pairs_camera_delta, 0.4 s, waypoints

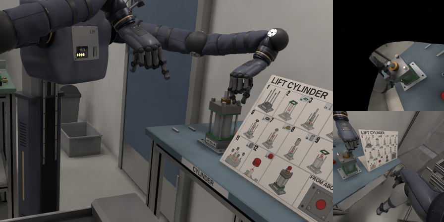R -46 -106 1039, 7 89 46, 81 22 -55, 72, tips 15 -12 123, 15 106 124, 6 44 74, -10 40 66, -21 39 60. L 230 -36 1200, -8 98 20, 91 -1 42, 8, tips 15 -30 124, 15 -64 125, 7 -44 70, -10 -42 64, -22 -39 57. Base. Camera 427, 9 -96 -26

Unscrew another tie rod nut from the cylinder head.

R: position x=+0 y=-1 z=+0 grip=-1 thumb thumb_x=+0 thumb_y=+0 thumb_z=+0 index index_x=+0 index_y=+0 index_z=+0 middle middle_x=+0 middle_y=+0 middle_z=+1 ring ring_x=+0 ring_y=+0 ring_z=+0 little little_x=+0 little_y=+0 little_z=+1 | L: position x=+1 y=+0 z=+2 rotation rx=+0.3 ry=+3.1 rz=+0.2 grip=+1 thumb thumb_x=+0 thumb_y=+0 thumb_z=+0 index index_x=+0 index_y=+1 index_z=+0 middle middle_x=+0 middle_y=+0 middle_z=+4 ring ring_x=+0 ring_y=+1 ring_z=+2 little little_x=+0 little_y=+0 little_z=+1 | base forward=+0 left=+0 turn_left=+0.0
